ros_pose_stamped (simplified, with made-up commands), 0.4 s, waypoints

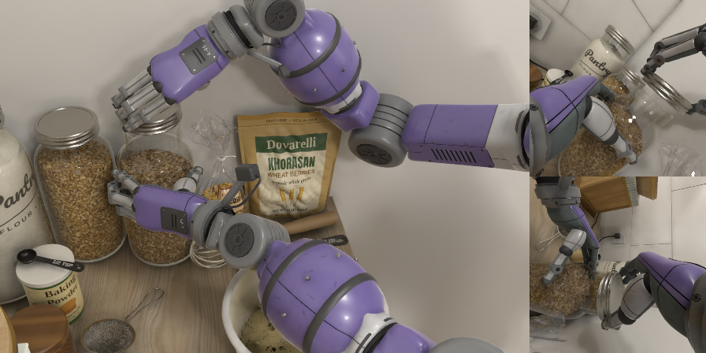R 608 -393 1182, 53 -47 -70, 67 74 1, 79, tips 14 1 125, 21 98 125, 4 93 125, -12 92 122. L 612 -363 1081, 10 -97 -22, -99 -9 -5, 96, tips 15 12 123, 21 -106 124, 4 -106 125, -13 -102 122. Camera 557 304 1583, -12 -78 -61, -99 14 2
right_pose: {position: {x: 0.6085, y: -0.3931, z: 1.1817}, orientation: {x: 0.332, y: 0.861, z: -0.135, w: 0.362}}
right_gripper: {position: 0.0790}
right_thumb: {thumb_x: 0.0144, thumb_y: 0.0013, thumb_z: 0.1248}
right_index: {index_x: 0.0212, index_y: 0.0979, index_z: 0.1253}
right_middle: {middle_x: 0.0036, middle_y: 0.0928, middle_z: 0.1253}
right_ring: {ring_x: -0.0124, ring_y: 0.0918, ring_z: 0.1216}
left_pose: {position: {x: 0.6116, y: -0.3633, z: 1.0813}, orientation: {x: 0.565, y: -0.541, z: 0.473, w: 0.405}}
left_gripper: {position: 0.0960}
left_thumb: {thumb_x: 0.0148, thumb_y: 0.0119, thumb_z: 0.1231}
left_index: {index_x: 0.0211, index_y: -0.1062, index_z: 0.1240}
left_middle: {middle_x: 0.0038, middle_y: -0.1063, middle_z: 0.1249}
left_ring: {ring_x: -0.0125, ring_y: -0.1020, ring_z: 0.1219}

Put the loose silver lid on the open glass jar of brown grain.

right_pose: {position: {x: 0.6086, y: -0.3920, z: 1.1698}, orientation: {x: 0.333, y: 0.860, z: -0.135, w: 0.362}}
right_gripper: {position: 0.0639}
right_thumb: {thumb_x: 0.0173, thumb_y: 0.0435, thumb_z: 0.1192}
right_index: {index_x: 0.0172, index_y: 0.0629, index_z: 0.1243}
right_middle: {middle_x: 0.0075, middle_y: 0.0828, middle_z: 0.1245}
right_ring: {ring_x: -0.0124, ring_y: 0.0914, ring_z: 0.1217}
left_pose: {position: {x: 0.6105, y: -0.3651, z: 1.0807}, orientation: {x: 0.565, y: -0.541, z: 0.473, w: 0.406}}
left_gripper: {position: 0.0892}
left_thumb: {thumb_x: 0.0150, thumb_y: 0.0051, thumb_z: 0.1258}
left_index: {index_x: 0.0204, index_y: -0.1016, index_z: 0.1259}
left_middle: {middle_x: 0.0039, middle_y: -0.1019, middle_z: 0.1256}
left_ring: {ring_x: -0.0125, ring_y: -0.1011, ring_z: 0.1221}
